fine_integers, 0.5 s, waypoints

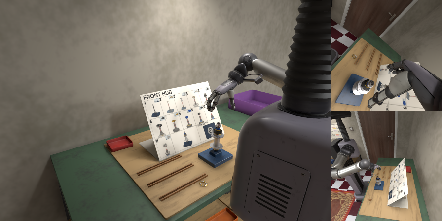R 387 -361 248, 0 0 -100, 51 86 0, 81, tips 13 -10 103, 18 89 104, 3 90 105, -11 90 102. Base. Camera -14 343 549, 67 -65 -37, -70 -72 -1
38682,-36116,24794,-8328,-30240,-31,8060,1255,-1044,10326,1771,8908,10424,333,8969,10525,-1052,8999,10215,0,0,0

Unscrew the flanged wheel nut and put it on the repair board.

39382,-36209,22829,-8353,-30265,-28,8060,1251,-1032,10330,1776,8896,10428,329,8961,10529,-1056,8988,10219,-4,-18,0
